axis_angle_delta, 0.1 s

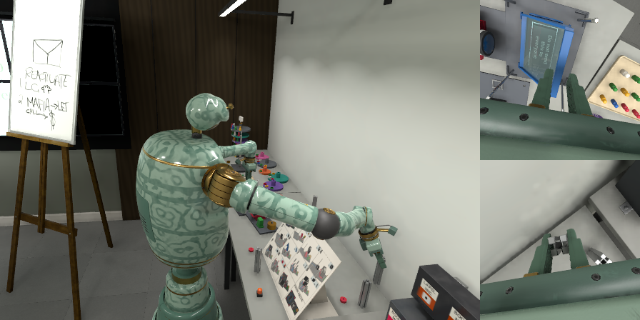R 624 -453 173, 35 -36 -86, -71 -71 0, 22. L 566 443 165, -2 0 -100, 17 99 0, 22. Base. Camera -351 -989 919, 48 81 -35, 87 -50 4

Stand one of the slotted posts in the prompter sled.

right position: -1.0 4.3 3.2; rotation: 0.10 0.16 0.98 1.2; gripper: 0.0
left position: 0.0 0.0 0.0
base: 0.0 0.0 0.0
